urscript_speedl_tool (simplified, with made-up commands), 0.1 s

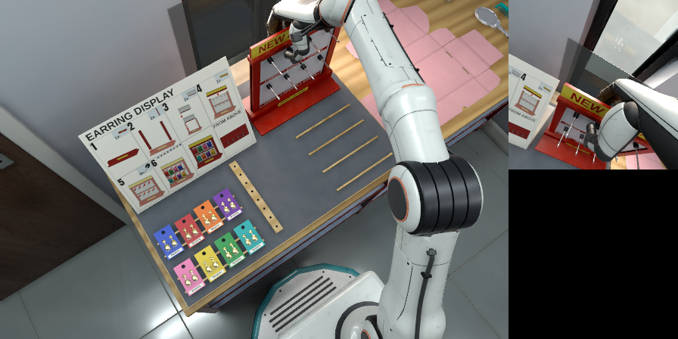R 80 814 648, -10 99 -6, -51 0 86, 28, tips 25 45 158, 31 95 175, 7 95 174, -20 99 169, -40 133 153. Base. Camera 1096, 0 93 36, 100 0 0

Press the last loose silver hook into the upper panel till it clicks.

speedl(in_tool([-0.037, 0.004, -0.001, 0.00, 0.00, 0.00]), a=5)
rq_move(207)
set_thumb([0.000, 0.000, 0.000])
set_index([0.000, 0.029, 0.016])
set_middle([-0.002, 0.013, 0.011])
set_ring([0.011, 0.007, 0.012])
set_little([0.000, 0.000, 0.000])
set_base([0.000, 0.000, 0.00])
